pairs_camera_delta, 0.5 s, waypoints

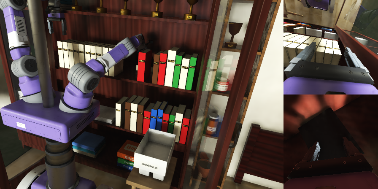R 52 -260 1551, 33 57 75, 77 30 -56, 76. L -557 -413 1308, -6 92 40, -94 -19 28, 94. Camera 1387, 6 -92 -40

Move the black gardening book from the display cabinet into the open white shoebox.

R: position x=-18 y=+7 z=+0 rotation rx=-1.4 ry=+0.4 rz=+1.2 grip=+1 | L: position x=+1 y=+0 z=+1 rotation rx=+0.0 ry=+0.0 rz=+0.0
